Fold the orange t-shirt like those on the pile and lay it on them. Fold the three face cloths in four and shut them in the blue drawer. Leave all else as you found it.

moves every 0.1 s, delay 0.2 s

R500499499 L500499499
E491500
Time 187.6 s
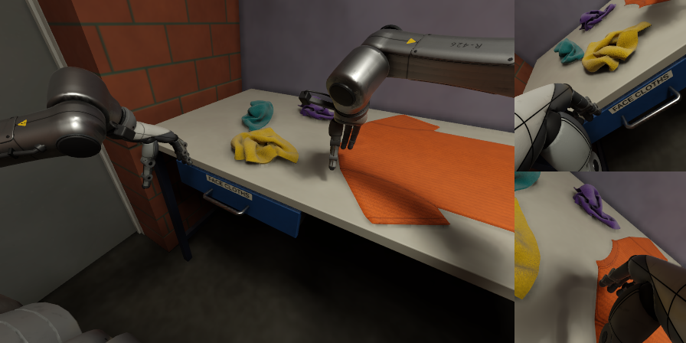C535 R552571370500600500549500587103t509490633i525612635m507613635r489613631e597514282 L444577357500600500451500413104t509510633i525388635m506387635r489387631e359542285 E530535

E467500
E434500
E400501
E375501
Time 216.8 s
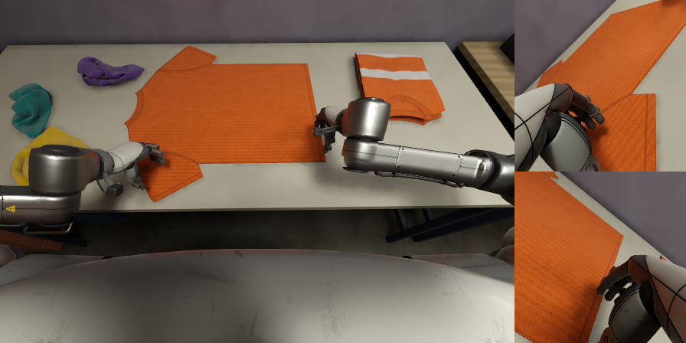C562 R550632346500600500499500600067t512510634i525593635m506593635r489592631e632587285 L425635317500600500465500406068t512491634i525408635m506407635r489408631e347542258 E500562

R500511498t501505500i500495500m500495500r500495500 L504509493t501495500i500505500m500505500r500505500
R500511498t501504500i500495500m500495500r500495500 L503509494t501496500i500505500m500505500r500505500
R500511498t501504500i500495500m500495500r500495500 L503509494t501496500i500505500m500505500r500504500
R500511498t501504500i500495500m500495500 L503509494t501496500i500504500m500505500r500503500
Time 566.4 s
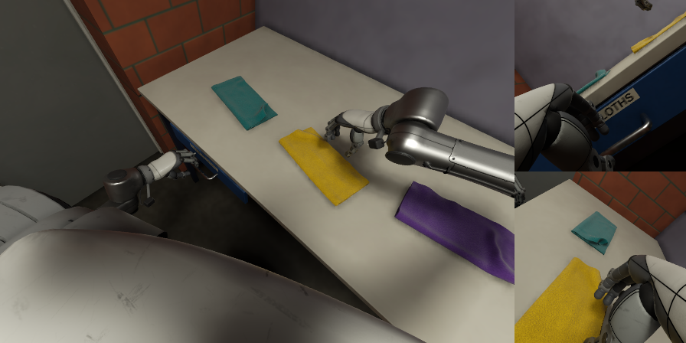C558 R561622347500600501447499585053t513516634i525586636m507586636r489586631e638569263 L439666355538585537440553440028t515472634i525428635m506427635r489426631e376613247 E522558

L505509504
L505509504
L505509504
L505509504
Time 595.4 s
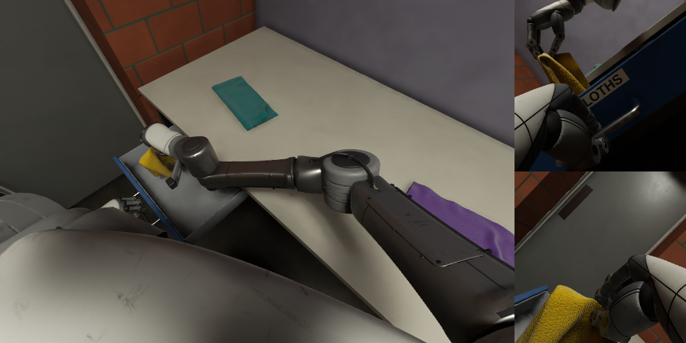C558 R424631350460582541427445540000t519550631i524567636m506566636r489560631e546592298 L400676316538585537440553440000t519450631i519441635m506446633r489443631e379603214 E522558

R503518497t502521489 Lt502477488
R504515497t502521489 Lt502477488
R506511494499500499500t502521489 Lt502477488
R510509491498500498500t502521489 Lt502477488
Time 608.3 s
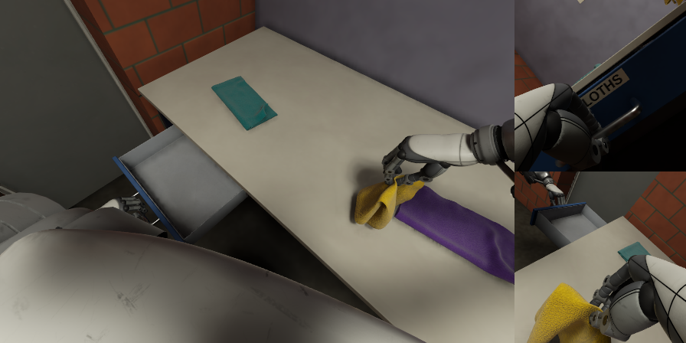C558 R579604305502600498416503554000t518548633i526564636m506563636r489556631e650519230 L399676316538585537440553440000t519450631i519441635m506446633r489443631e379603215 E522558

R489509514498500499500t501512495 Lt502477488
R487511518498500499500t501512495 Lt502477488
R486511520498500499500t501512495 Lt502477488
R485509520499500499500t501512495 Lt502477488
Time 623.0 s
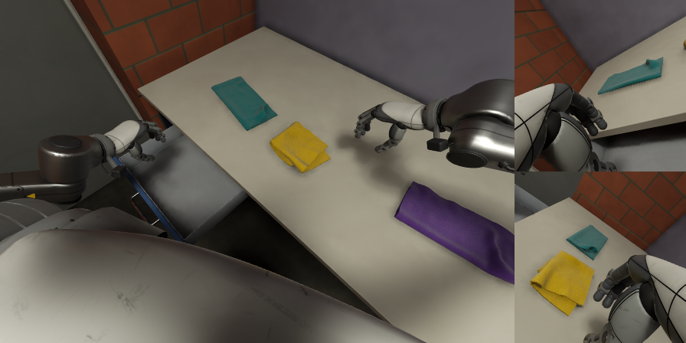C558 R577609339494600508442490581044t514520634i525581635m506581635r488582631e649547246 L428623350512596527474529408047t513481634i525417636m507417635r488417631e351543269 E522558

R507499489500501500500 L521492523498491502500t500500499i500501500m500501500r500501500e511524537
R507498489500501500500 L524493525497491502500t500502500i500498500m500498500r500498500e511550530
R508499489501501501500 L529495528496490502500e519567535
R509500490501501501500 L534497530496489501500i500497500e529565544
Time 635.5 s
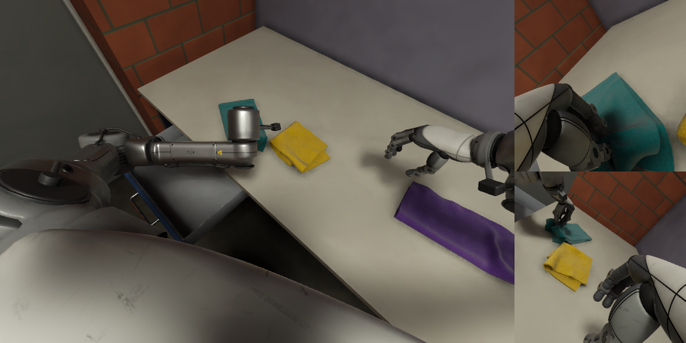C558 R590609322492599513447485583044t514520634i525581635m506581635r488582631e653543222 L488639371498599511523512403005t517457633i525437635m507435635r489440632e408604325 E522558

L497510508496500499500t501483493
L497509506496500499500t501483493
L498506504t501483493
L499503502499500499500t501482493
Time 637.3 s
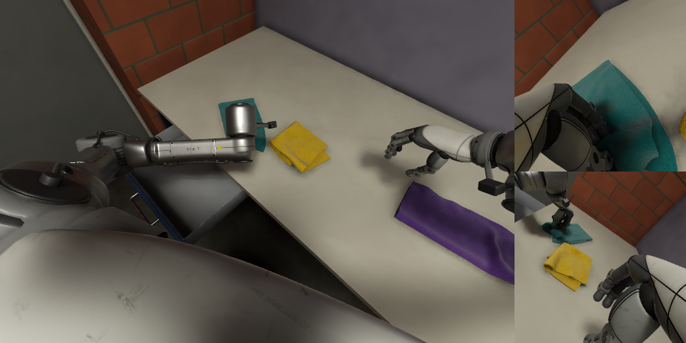C558 R590609322492599513447485583044t514520634i525581635m506581635r488582631e653543222 L488645373500600503523503403022t515469634i525430635m507431635r489431631e408604324 E522558

L500500496t499509500i499492500m500492500r500494500
L500500496t499506500i500495500r500497500
L500500495t499508500i500492500m499492500r500494500
L500500496t499507500i501494500m499493500
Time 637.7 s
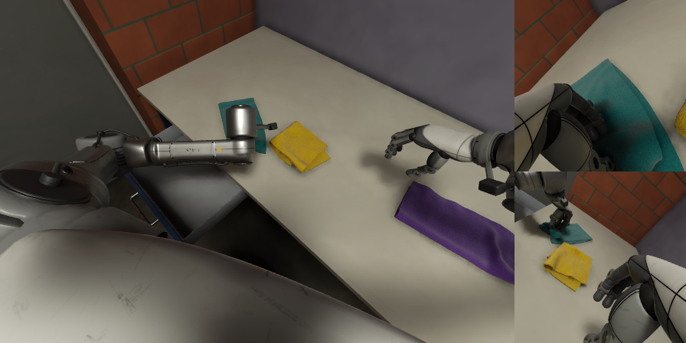C558 R590609322492599513447485583044t514520634i525581635m506581635r488582631e653542222 L488645372500600504523503403036t514476634i524423635m507424635r489426631e408604324 E522558

L500500496t498509500i500492500m500491500r500493500
L500500496t498511499i500490499m500489500r500492500
Lt498511499i500490499m500490500r500492500
Lt499509499m500493500
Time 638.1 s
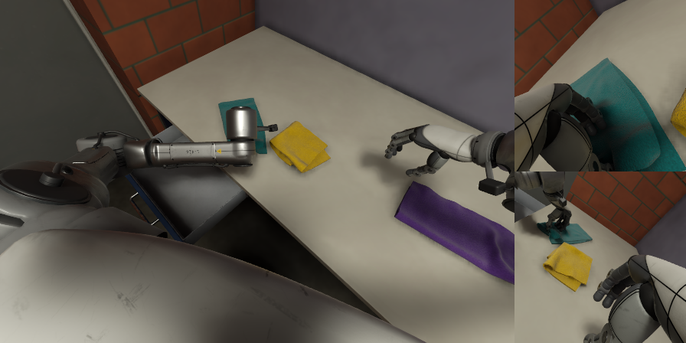C558 R590609322492599513447485583044t514520634i525581635m506581635r488582631e653542222 L488645370500600503523503403052t513483634i524415635m506415635r489419631e408605323 E522558

Lt499504500i500498500m500495500r500498500
Lt501489500i500508500m500503500r500502500
Lt502478499i500513500m500507500
Lt502474498i500514500m500509500
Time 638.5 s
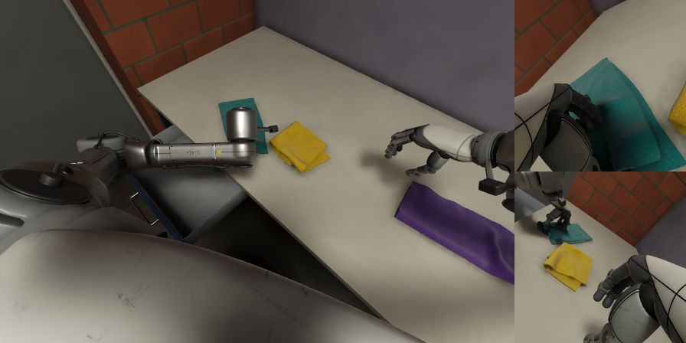C558 R590609322492599513447485583044t514520634i525581635m506581635r488582631e653542222 L488645370500600503523503403065t512489633i525409634m506407635r489413631e408605323 E522558

Lt501482498i499511500m500508500r500503500
L500499499t500493499i500507500m500507500r500506500
Lt499501501m500506500r500508500
Lt498503501r500508500
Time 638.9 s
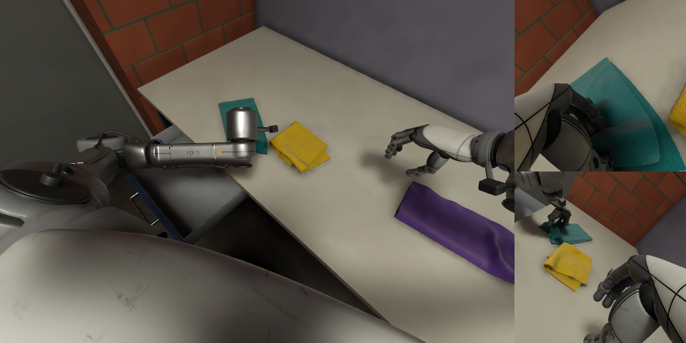C558 R590609322492599513447485583044t514520634i525581635m506581635r488582631e653542222 L488645370500600503523503403030t516466632i524423635m506416635r489417631e408605323 E522558

Lt499504501m501503500r500506500
Lt499503501r500504500
Lt499503501
Lt499503501i500499501r500502500
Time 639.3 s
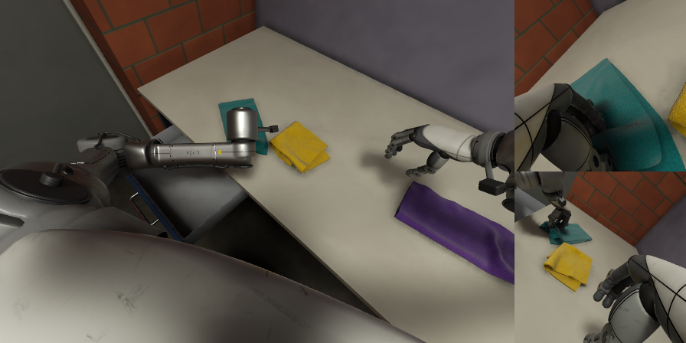C558 R590609322492599513447485583044t514520634i525581635m506581635r488582631e653542222 L488645370500600503523503403029t516469633i525426634m506421635r489426631e408605323 E522558

hold
L499500499
L499501499m500501500r500501500
L495501499500502500500
L487501497499507500500
L480501496499510500500t500501500
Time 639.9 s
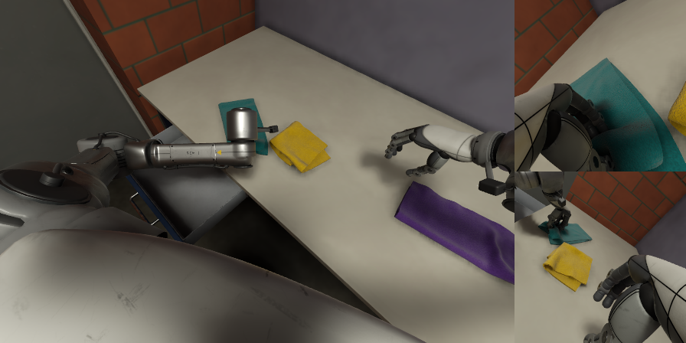C558 R590609322492599513447485583044t514520634i525581635m506581635r488582631e653542222 L488645370499600503522503403032t515472634i525425635m507422635r489429631e407605323 E522558

L476500496500511500500
L476500497500511499500
L477501497499511499500t500501500e469478491
L478500498500511500500
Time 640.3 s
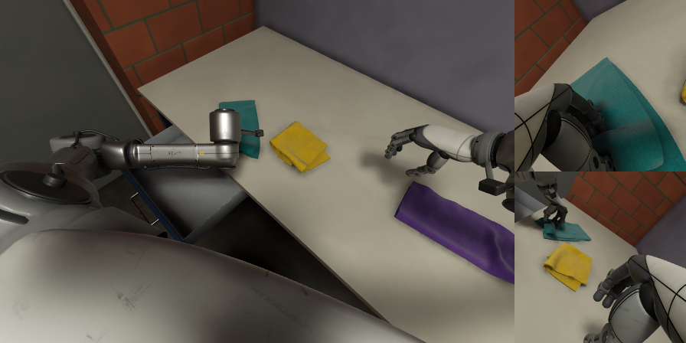C558 R590609322492599513447484583044t514520634i525581635m506581635r488582631e653542222 L478645368500600503505503400032t515472634i525425635m507423635r489429631e394598319 E522558

L478500499500511500500
L478500500500511500500
L478501500500511500500
L478501501500511499500
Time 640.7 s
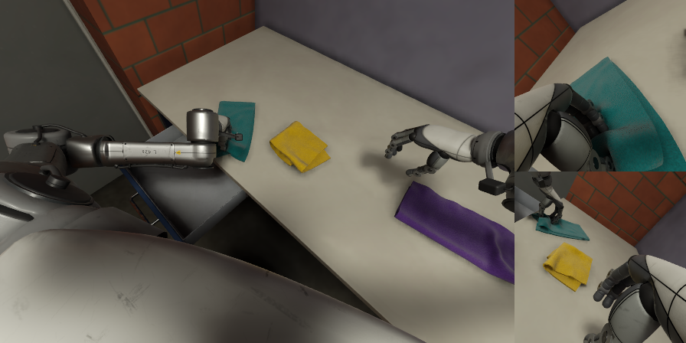C558 R590609322492599513447484583044t514520634i525581635m506581635r488582631e653542222 L469645368500600503488503401033t515473634i525425635m507423635r489429631e382589315 E522558

L478500502499510499500
L478500503499510500500
L479500504500510500500
L479501504500510499500
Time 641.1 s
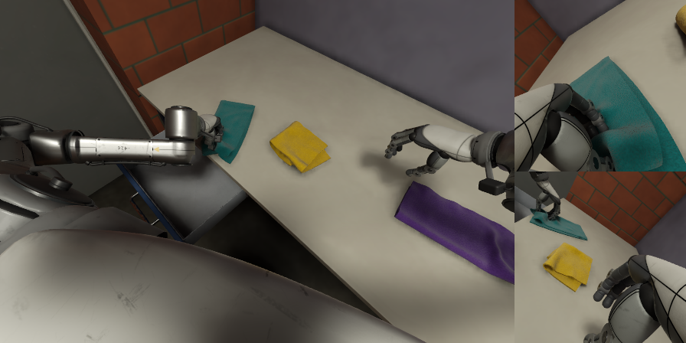C558 R590609322492599513447485583044t514520634i525581635m506581635r488582631e654542222 L461645370500600502475502403033t515473634i525425635m507423635r489429631e373578311 E522558

L479501504500510499500
L478500505500511500500
L478500506500511500500
L479501507500510500500
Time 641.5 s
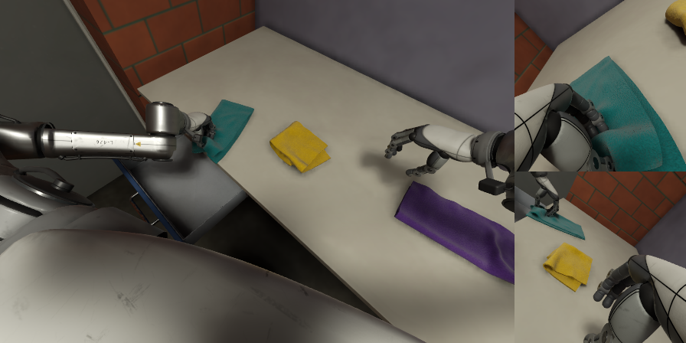C558 R590609322492599513447485583044t514520634i525581635m506581635r488582631e654542222 L452645372501600502458503409033t515473634i525425635m507423635r489429631e367568307 E522558

L479501507500510500500
L479501507500510500500
L479501508500510500500
L480501509500511500500
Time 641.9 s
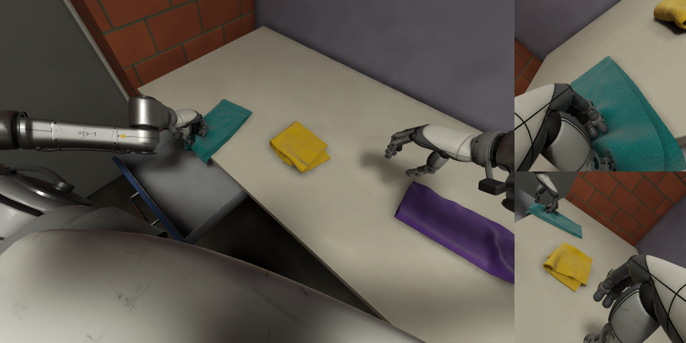C558 R590609322492599513447485583044t514520634i525581635m506581635r488582631e654542222 L444646375501600503446503416033t515473634i525425635m507423635r489429631e364559305 E522558

L480500510499511500500
L483500508499508500500t499503501i500497500m500500501r500493500
L490500504500504500500t499507500i500493500m499496501r500490500
Lt498509500i500488500m499491501r500490500
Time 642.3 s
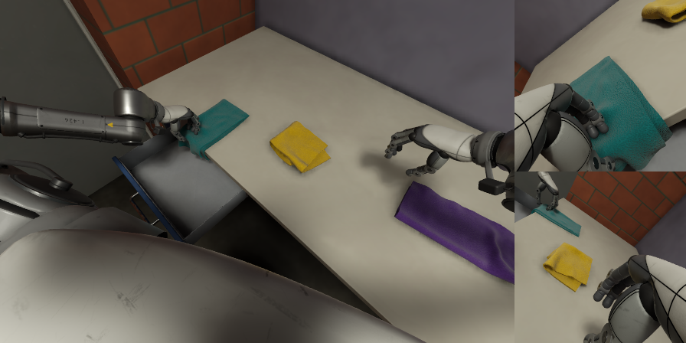C558 R590609322492599513447485583044t514520634i525581635m506581635r488582631e654542222 L437646379502600502434503425034t515473634i525425635m507423635r489428631e365550307 E522558

Lt498509500i500486500m499488500r500490500
Li500488500m500489500r500493500
Li500492500m500492500
Lm500496500
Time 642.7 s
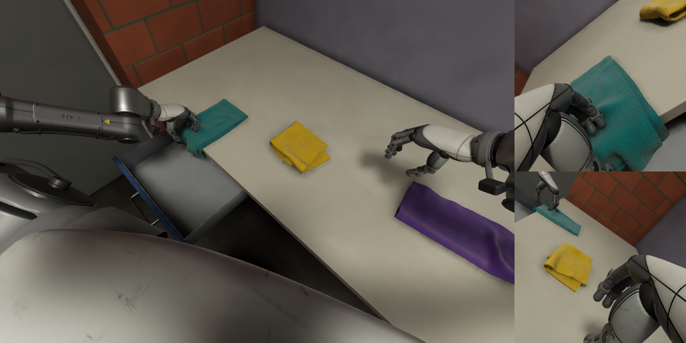C558 R590609322492599513447485583044t514520634i525581635m506581635r488582631e654542222 L436646379502600502433503426058t513484634i525410635m506411635r489414631e365550307 E522558

hold
Li500499500m500500501
Li500501500m500501501
Lm501502501
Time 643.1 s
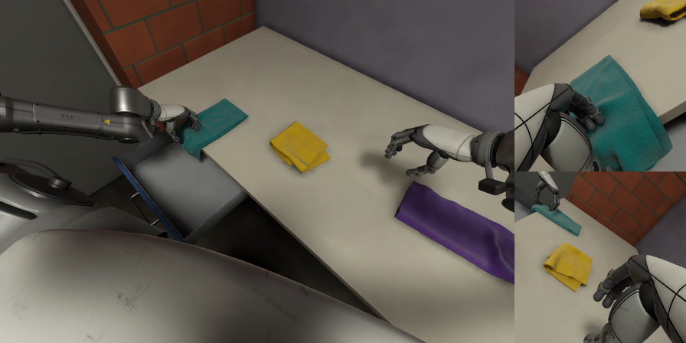C558 R590609322492599513447485583044t514520634i525581635m506581635r488582631e654542222 L436646379502600502433503426060t513485634i525409635m506409635r489413631e365550307 E522558

Li500502500m501503500
Li500503500
Lm500503500
Li500502500m500503500
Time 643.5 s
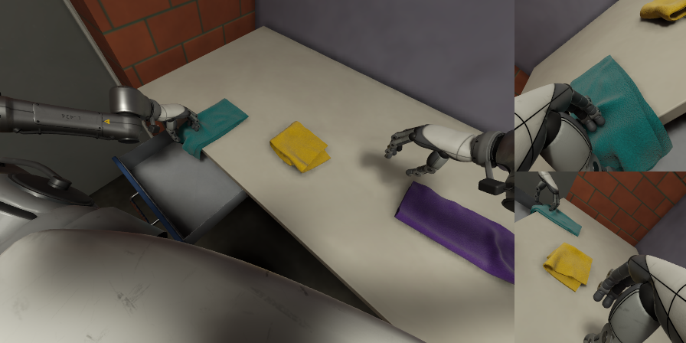C558 R590609322492599513447485583044t514520634i525581635m506581635r488582631e654542222 L436645379502600502433503426058t513485634i525411635m507411635r489413631e365550307 E522558

Li500502500m500503500
hold
Li501502500
hold
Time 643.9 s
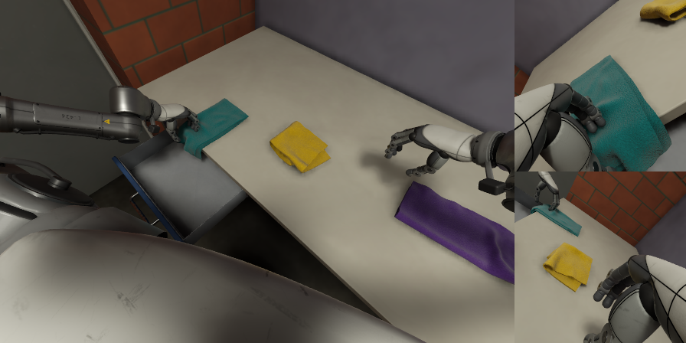C558 R590609322492599513447485583044t514520634i525581635m506581635r488582631e654542222 L436645379502600502433503426056t513485634i525413635m507413635r489413631e365550307 E522558

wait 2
Li500500501m499501500
hold
Li499500501
Lt500499500i499502500m500502500r500501500
Lt501496500i500504500m500504500r500504500
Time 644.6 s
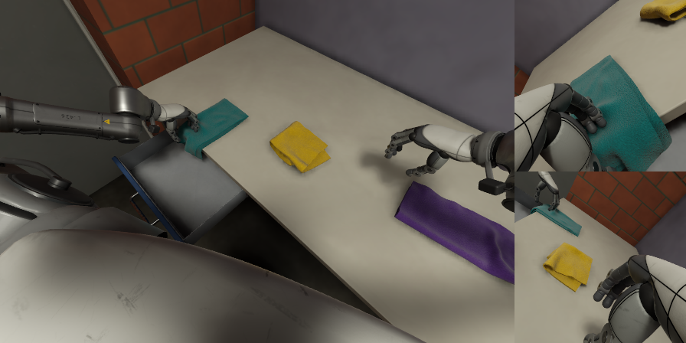C558 R590609322492599513447485583044t514520634i525581635m506581635r488582631e654542222 L436645379502600502433503426055t513485634i525414636m506414635r489413631e365550307 E522558

L500501501499500501500i500504499m500501500r500507500
L501501502t500499500i500500499m500501500r500501500
L503500502
L504500502t499504500i500494500m500496500r500494500
L504500502t500501500i500497501m501498501r500498500
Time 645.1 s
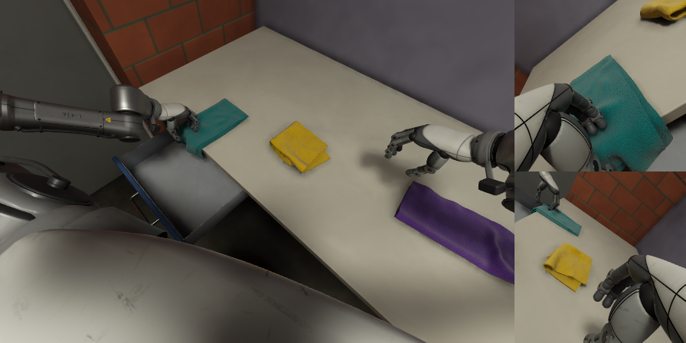C558 R590609322492599513447485583044t514520634i525581635m506581635r488582631e654542222 L436646380502600501433502426049t513482634i525418635m506417635r489417631e365550308 E522558

L504500502t499503500i500493501m501494501r500496500
L504501502t500501500i500496500m500497501r500499500
L504501502t499504499i500493499m500493500r500496500
L503500501t499504500i500492500m500493500r500496500
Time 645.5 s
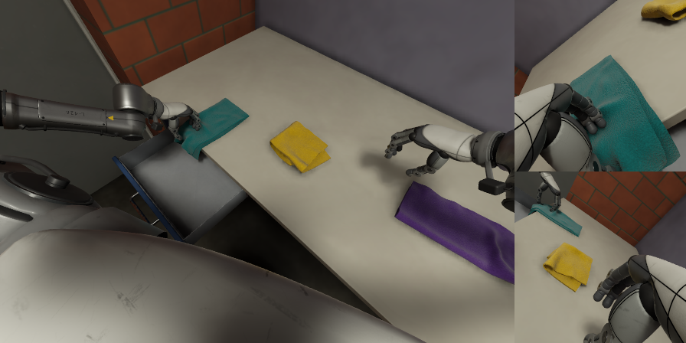C558 R590609322492599513447485583044t514520634i525581635m506581635r488582631e654542222 L438645381502600501433502426055t513485634i525413636m507413635r489413631e366551309 E522558

L502500500i500492500m500493500r500497500
Lm500495500
Li500498500
L501500499t500497500m500499500r500502500
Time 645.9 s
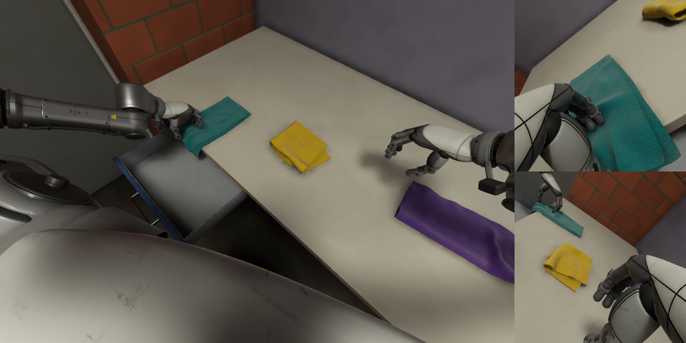C558 R590609322492599513447485583044t514520634i525581635m506581635r488582631e654542222 L438646382502600501433502426066t512489634i525406635m507407635r489409631e366551310 E522558

Lt501491499i500505500m500503500r500503500
Lt501484498i500509500m500506500
Lt501482498i500511500m500507500r500502500
Lt499508500i501500500m500501500r500497500
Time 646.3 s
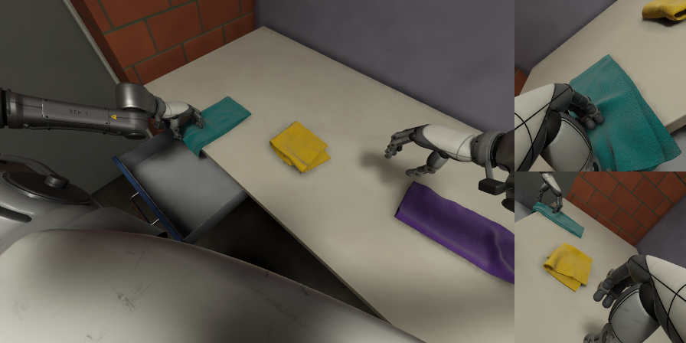C558 R590609322492599513447485583044t514520634i525581635m506581635r488582631e654542222 L438646382502600502433502426060t513483634i525408635m507407635r489411631e366551310 E522558

Li500496500m500499501r500497500
Li500494500m500498501
Li500495500m500498501
hold
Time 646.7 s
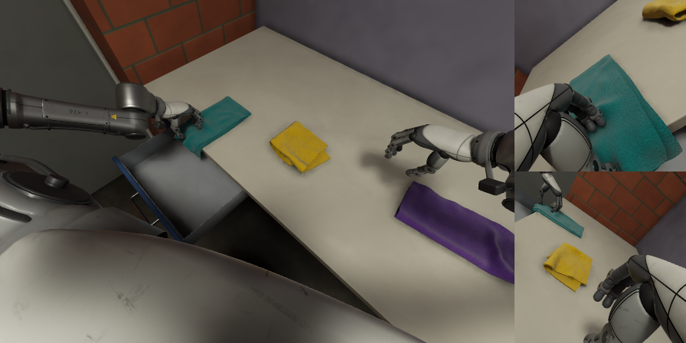C558 R590609322492599513447485583044t514520634i525581635m506581635r488582631e654542222 L438646382502600501433502426059t513486634i525411635m507410635r489409631e366551310 E522558

Li500497500
hold
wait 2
L501496499501500499500i500499500
L500492498502500498500i500500501r500501500
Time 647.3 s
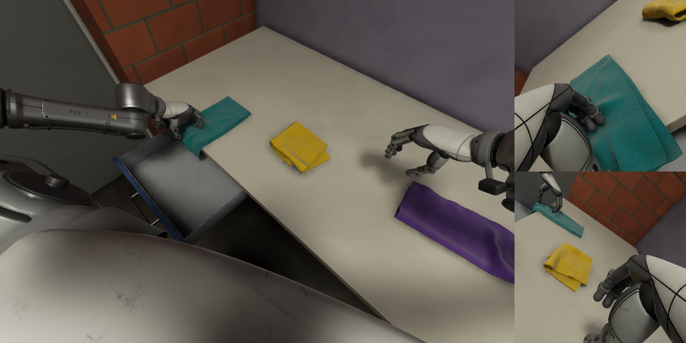C558 R590609322492599513447485583044t514520634i525581635m506581635r488582631e654542222 L438645382502600502433502426063t512488634i525409635m507409635r489409631e366551310 E522558

L499488497503500498500i500501500m499500500
L498486496504500497500t500499501m500502500
L497489494505500494500t500496500i500500499m500501499r500503500
L495494491507501493500t501491500i500502500m500503499r500504500
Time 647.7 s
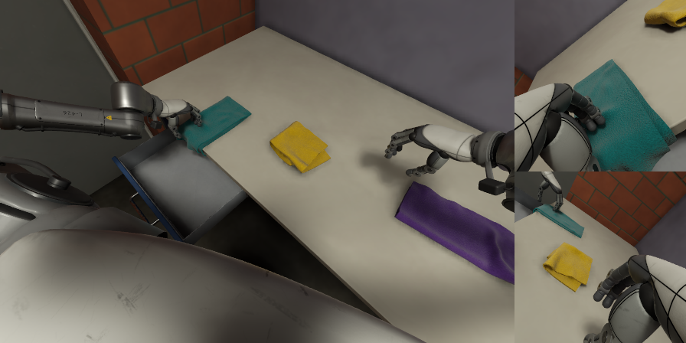C558 R590609322492599513447485583044t514520634i525581635m506581635r488582631e654542222 L438640382506600507433509426062t512488634i525409635m506410636r489410631e364549306 E522558

L492498488508501492500t500499500i500501500m500501500r500501500
L490499485508501492500i500502500r500499500
L489499483508502492500
L489499482509502492500i500501500m500501500
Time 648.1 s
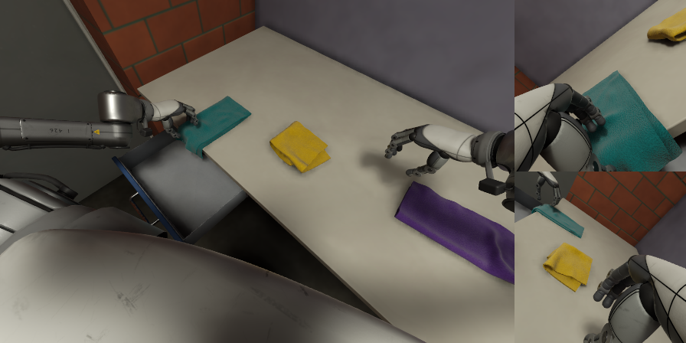C558 R590609322492599513447485583044t514520634i525581635m506581635r488582631e654542222 L436639378516597516434523428058t513485634i525411635m506411635r489412631e359557294 E522558

L489500483509501492500i500501500
L490501485508501492500r500501500
L492501489508501492500i500501500
L495501492508501493500
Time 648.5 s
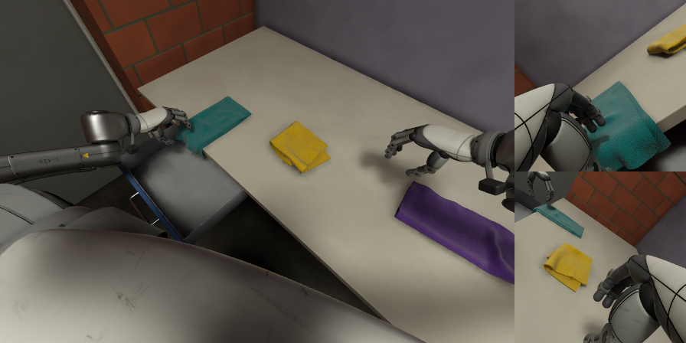C558 R590609322492599513447485583044t514520634i525581635m506581635r488582631e654542222 L431639371529591529436541435058t513486634i525412635m506412635r489412631e355569277 E522558

L498503495507501493500m500501500
L500506497506500494500m500501500
L500510498506500494500t500499500i500501500
L500513497506500494500
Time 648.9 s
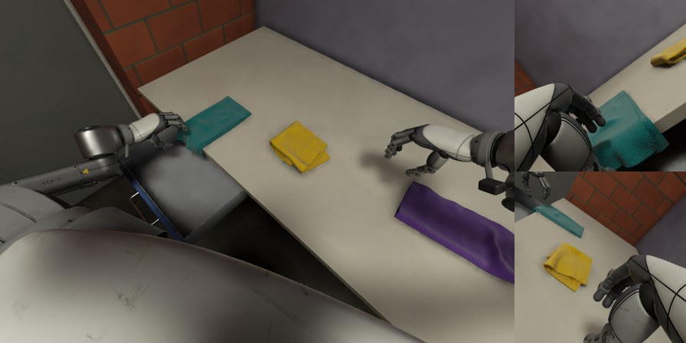C558 R590609322492599513447485583044t514520634i525581635m506581635r488582631e654542222 L431641370538585537440553440058t513486634i525412635m506413635r489412631e357581267 E522558

L501516498506501495500
L501518498505501495500
L500515499504500496500e514526492
L500511499503500497500e512520494
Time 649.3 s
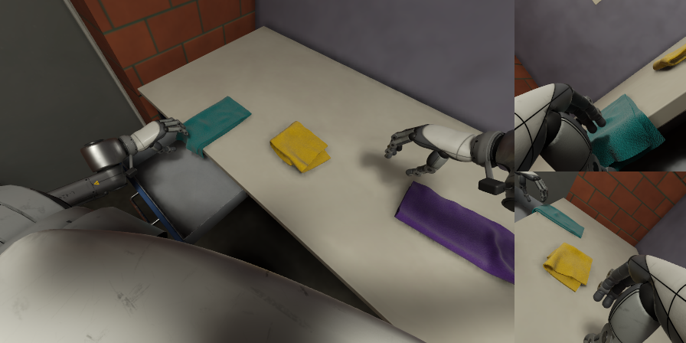C558 R590609322492599513447485583044t514520634i525581635m506581635r488582631e654542222 L431647370544579543444561445056t513485634i525413635m506413635r489412631e362593262 E522558

Le506510498
L500501499
hold
hold
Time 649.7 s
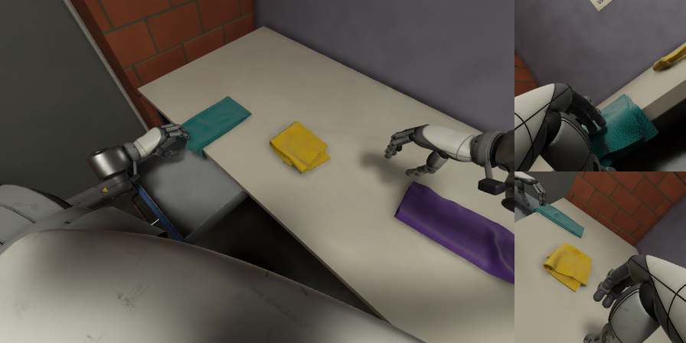C558 R590609322492599513447485583044t514520634i525581635m506581635r488582631e654542222 L431650370546577545445564446056t513485634i525413635m506413635r489412631e365599260 E522558

hold
hold
L501499499
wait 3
L501498500t500501500i500499500
L502497502t500502500i500498500m500498500r500498500
L503497504
L503498505
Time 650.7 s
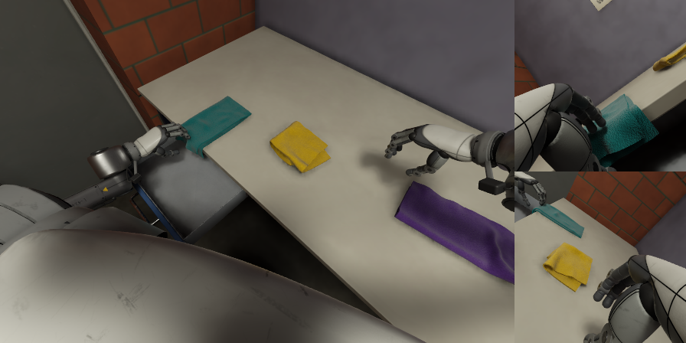C558 R590609322492599513447485583044t514520634i525581635m506581635r488582631e654542222 L432649371546577545445564446058t513486634i525412635m506412635r489412631e365599260 E522558

L503501503t500501500i500499500
L503503502
L503505501
L502506501
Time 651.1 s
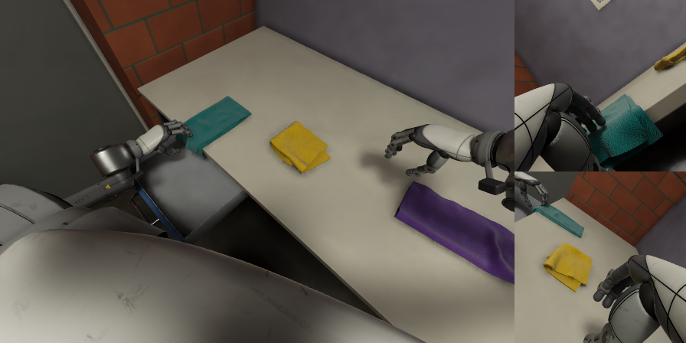C558 R590609322492599513447485583044t514520634i525581635m506581635r488582631e654542222 L433650372546577545445564446060t512487634i525411635m506411635r489410631e366600262 E522558

L502504502
L503501503
L504500503
L505500503
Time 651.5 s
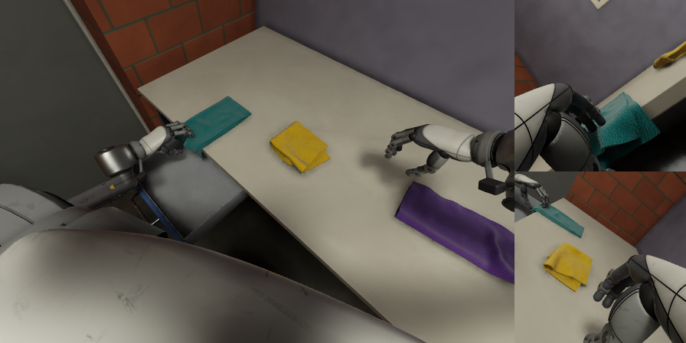C558 R590609322492599513447485583044t514520634i525581635m506581635r488582631e654542222 L434652374546577545445564446061t512487634i525411635m506411635r489410631e367601264 E522558

L506500504
L506500505
L505500505
L504500503
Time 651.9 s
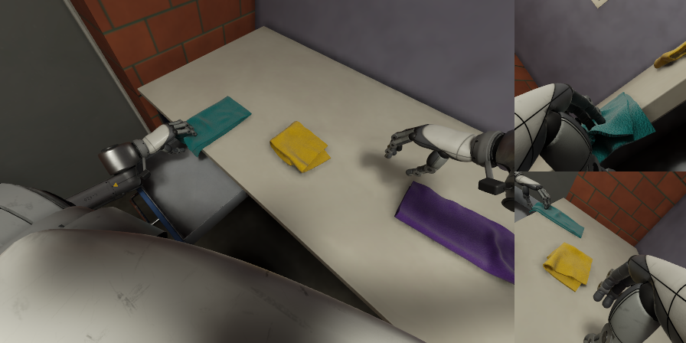C558 R590609322492599513447485583044t514520634i525581635m506581635r488582631e654542222 L437652376546577545445564446061t512487634i525410635m506411635r489410631e368602266 E522558

hold
L501499500
Li500501501
hold
hold
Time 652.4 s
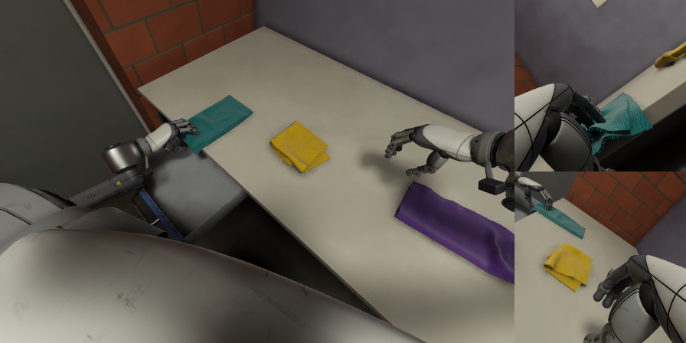C558 R590609322492599513447485583044t514520634i525581635m506581635r488582631e654542222 L437652377546577545445564446061t512488634i525410636m506410635r489410631e369603267 E522558

hold
L500499500m501500500
L500497500
L500494501i500501499
L500493502i500500499
L502493502m499500500
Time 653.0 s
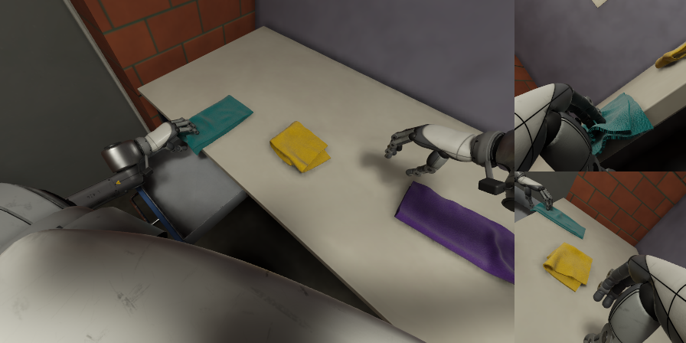C558 R590609322492599513447485583044t514520634i525581635m506581635r488582631e654542222 L437651377546577545445564446060t512488634i525411636m507410635r489410631e368602267 E522558

L504493503
L504493503
L504493503
L503493501
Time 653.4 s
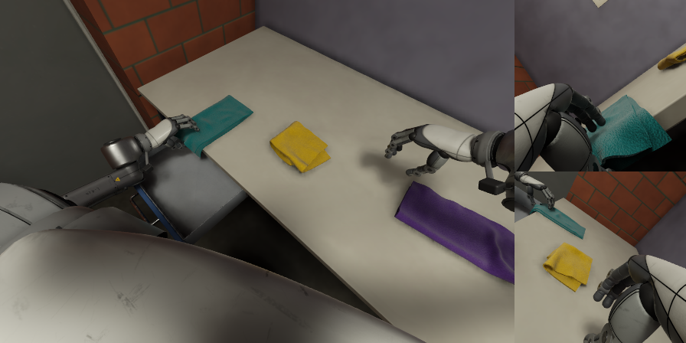C558 R590609322492599513447485583044t514520634i525581635m506581635r488582631e654542222 L439648379546577545445564446061t512488634i525411635m506410635r489410631e368601269 E522558

L501492500
L500492499
L500491499t500499500i500501500r500501500
L500491500m500501500
